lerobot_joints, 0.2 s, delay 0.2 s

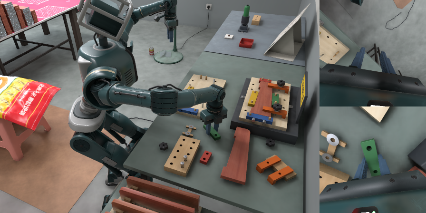R joints 111 41 -125 93 -74 68 -67, 501 -234 794, 1 1 -100, 93 37 1, 29. L joints 131 78 -103 111 -71 112 -134, 351 379 990, 0 0 -100, -17 98 0, 41. Torso joints 254. Base. Camera 263 -1113 1605, 0 80 -60, 100 -3 -3
{"right_j1.pos": 110.8, "right_j2.pos": 40.7, "right_j3.pos": -125.0, "right_j4.pos": 92.8, "right_j5.pos": -74.4, "right_j6.pos": 68.2, "right_j7.pos": -67.3, "right_grip.pos": 26, "left_j1.pos": 131.2, "left_j2.pos": 77.6, "left_j3.pos": -103.3, "left_j4.pos": 111.4, "left_j5.pos": -71.3, "left_j6.pos": 111.9, "left_j7.pos": -133.6, "left_grip.pos": 38, "t1.pos": 253.5, "forward.pos": 0.0, "left.pos": 0.0, "turn_left.pos": 0.0}

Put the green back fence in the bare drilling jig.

{"right_j1.pos": 115.3, "right_j2.pos": 37.8, "right_j3.pos": -122.6, "right_j4.pos": 92.6, "right_j5.pos": -70.4, "right_j6.pos": 72.7, "right_j7.pos": -61.1, "right_grip.pos": 0, "left_j1.pos": 131.2, "left_j2.pos": 77.6, "left_j3.pos": -103.3, "left_j4.pos": 111.3, "left_j5.pos": -71.3, "left_j6.pos": 111.9, "left_j7.pos": -133.6, "left_grip.pos": 38, "t1.pos": 253.4, "forward.pos": 0.0, "left.pos": 0.0, "turn_left.pos": 0.0}
